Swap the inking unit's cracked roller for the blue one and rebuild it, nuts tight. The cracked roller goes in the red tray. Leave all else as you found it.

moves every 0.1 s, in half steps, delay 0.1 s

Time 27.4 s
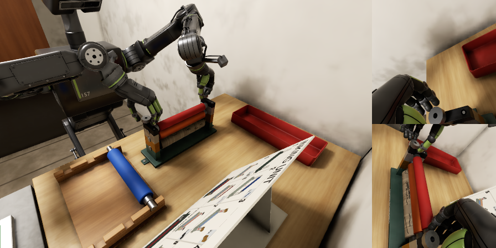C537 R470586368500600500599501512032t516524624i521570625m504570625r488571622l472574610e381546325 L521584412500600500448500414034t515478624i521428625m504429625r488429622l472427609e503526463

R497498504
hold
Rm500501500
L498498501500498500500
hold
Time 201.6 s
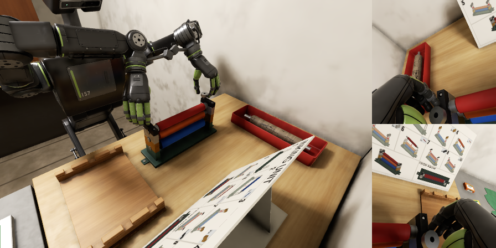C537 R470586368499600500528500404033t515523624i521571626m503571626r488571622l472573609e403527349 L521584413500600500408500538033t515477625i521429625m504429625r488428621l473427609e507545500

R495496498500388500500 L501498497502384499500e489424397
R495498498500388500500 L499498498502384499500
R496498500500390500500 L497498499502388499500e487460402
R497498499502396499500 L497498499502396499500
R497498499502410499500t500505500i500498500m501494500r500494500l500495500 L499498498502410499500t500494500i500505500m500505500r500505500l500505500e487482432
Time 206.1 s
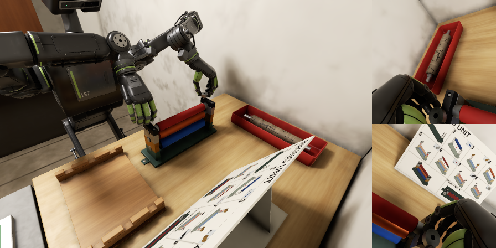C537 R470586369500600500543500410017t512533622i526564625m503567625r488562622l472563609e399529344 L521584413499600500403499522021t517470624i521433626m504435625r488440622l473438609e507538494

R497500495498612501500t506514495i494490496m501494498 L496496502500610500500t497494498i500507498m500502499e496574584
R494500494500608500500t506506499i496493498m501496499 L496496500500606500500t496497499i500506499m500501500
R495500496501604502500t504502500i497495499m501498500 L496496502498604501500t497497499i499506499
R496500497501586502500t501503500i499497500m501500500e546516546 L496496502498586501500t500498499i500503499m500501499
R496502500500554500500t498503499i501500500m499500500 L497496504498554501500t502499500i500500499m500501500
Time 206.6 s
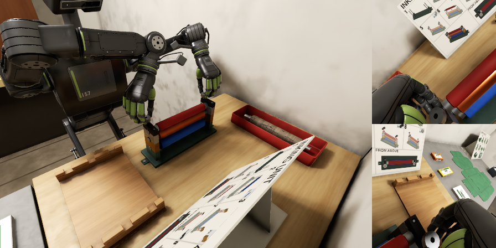C537 R471586368500600500458499409022t517529624i521566625m504566625r488562622l472563609e412530357 L521584413500600500454500589023t514471624i521432626m504434626r488440622l473438609e506552507

R496500502500524500500t497501499i502502500m499502500r500502500l500502500e512498521 L495496503498526501500t502501500i500498500m500498500r500498500l500498500
Rt498499499i501505500m499504500r500505500l500505500 Lt501504500i500496500m500496500r500495500l500495500
R496498502502502499500t499498499m500505500r500505500l500505500 Li500497500m500496500r500495500l500495500
R496498500m500502500 L496496502500500500500
Ri500499500 Lt500502500
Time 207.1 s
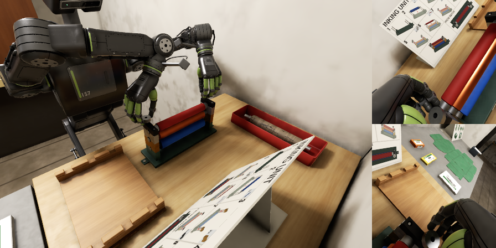C537 R470586368500600500443500418030t514526623i523571625m503571625r487567622l472568609e415530361 L520583413500600500470500595031t516475624i522428626m503429626r488435622l473433609e506554509

Rt500498501i499499500m501500500r500505500l500505500 Lm501499499
R497500499500492500500 L499498498500494500500
R496500500500478500500t500498501r500503500e495506487 L498498496500478500500
R495498498500456500500t501499501 L498500496502456499500i500501500m500501500r500494500l500494500
R495498498500428500500t501499501i499500500 L496498497502428499500
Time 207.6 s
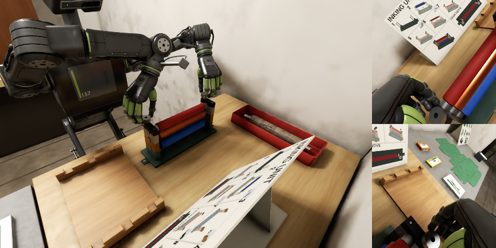C537 R470587368499600500457500410032t514524624i522570625m504570625r487572622l473573609e413531358 L521584413499600500455500589033t516476624i522428626m504428625r488433622l473431609e506553508

R496494500499408498500 L496498497501408497500t499501501i499501500r500496500
R496496500500396500500e441482451 L496496497501396497500
R496496500500390500500 L498498496499388498500
R496496500500388500500e431520424 L500498496499386498500
R496498500500388500500 L499498498502386499500i500501500e494426398
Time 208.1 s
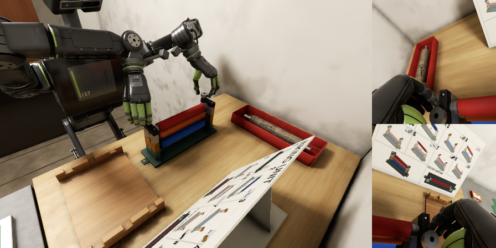C537 R470586368499600500540500408032t515523625i521570625m504571625r487572622l473573609e400527347 L521584413500600499403500526033t515477625i521429626m504429625r488429622l473427609e507542497

R496498497500388500500 L499498498502386499500
R496498497500388500500 L499498498502386499500e487452398
R496498500502394499500 L497500499502394499500
R496498500502402499500t500504500m500497500r500495500l500496500 L497498499502402499500t500495499i500505499m500503500r500504500l499503500e487480423
R497498499502430499500t500506500m500495500r500494500l500495500 L500498500500428500500t500494499i500506499m500504500r500505500l499504500
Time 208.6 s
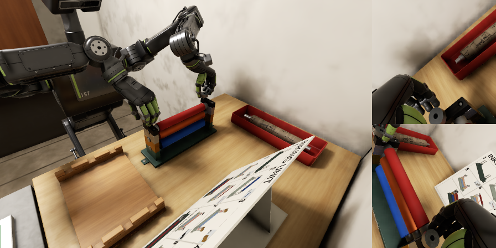C537 R469586368500600499600500494032t515524625i521571626m504570625r487570622l472572609e381544327 L521584412500600500434500425031t515476625i521431626m504430625r488430622l473427609e505527468

R497498499500462500500m500495500l500495500 L499496498500460500500t500495500i500501500m500504501r500505500l500504500e492492470
R496496502500496500500t501510497i500493498m500499499r500497500l500496500 L496498502500496500500t500497500i500502500m500501500r500504500l500505500
R496498502500524500500t503527489i499483495m501495497l500498500 L495496503500526500500t502481494i500511497m500505498
R497498504500556500500t505537482i499477493m501491496 L495498503500558500500t504466484i499520493m500510495
R499498503500584500500t505533484 L495496503500584500500t503467484i499520493
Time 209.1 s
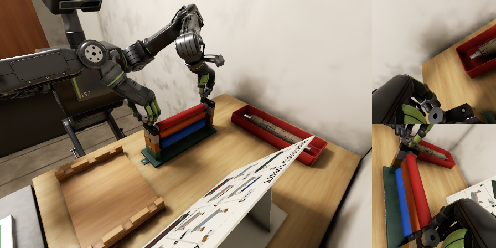C537 R469586368500600500600500497020t515533623i521570625m504566624r487565622l473567609e381545326 L521584412499600500436500423021t517469624i521433625m504432625r488436622l472434609e504526466

R501498502500602500500t506533483i499476492m500491496 L497496504498602501500t502467483i499521492m500510496e507516583
R501498502500610500500t506535482i499474491m500488496r500497500l500497500 L498496505498610501500t501467483i499522491
R503498501500614500500 L498496505498614501500t500470485i499521492
R503500498500616500500m501490497e579460580 L500496504500616500500t499473488i499519494m501508497e508566610
R502500499499614503500t507530486i497479493m501493498 L500496504500614500500t498477490i499516495m501507498
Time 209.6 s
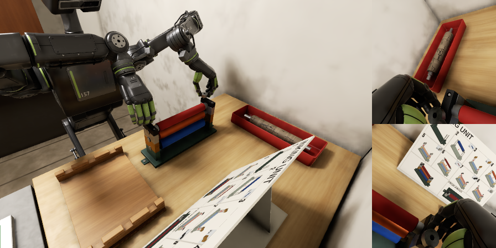C537 R470586368500600500546500411018t512533623i524567625m503564624r487562622l473564609e398530343 L520584412499600500402499518019t518467623i522434625m503433624r488436622l472434609e507537493

R501500497499612503500t508523491i497484496m501495499 L500496504498612501500t497479492i498514496m501506498
R500502496501608502500t507516495i497488497m500497499 L501496502498608501500t496484494i498512496m501505498
R500502496500604500500t507508498i498492498m500499500 L499496503500604500500t496486495i499512497e493554550
R500502496500590500500t504505499i499496499e548514549 L499494503499590498500t497491497i499507498m501503499
R498502496501560502500t500502499i500499500m501500500 L499494503497560499500t500498500i500502500m500501500
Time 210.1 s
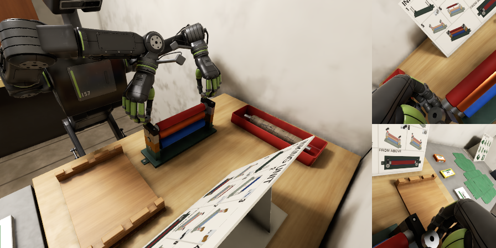C537 R470586369500600499461500408021t514530624i522568625m504564625r487562622l473564609e411530356 L520584413500600501451499587020t517468623i522433625m504432625r488436622l472434609e506551507

R498502496501526502500t499501499i501502500m500502500r500502500l500502500 L498494501497526499500t501501500i500499500m500499500r500498500l500498500
R496502497501494502500t499499499i501504500m500504500r500504500l500504500 L499496498500494500500t501503500i500497500m499497500r500496500l500496500
R495500498500464500500t501494500i501506500m500506500r500508500l500508500 L499496498500464500500t501503500i500496500m500496500r500495500l500495500
R495498498502434499500t502494500i499502500m500504500r500508500l500507500 L497498499500434500500i500497500m500498500
R496496500502412499500t502495501i499499500l500505500 L496498497499412498500i500500499m500502500
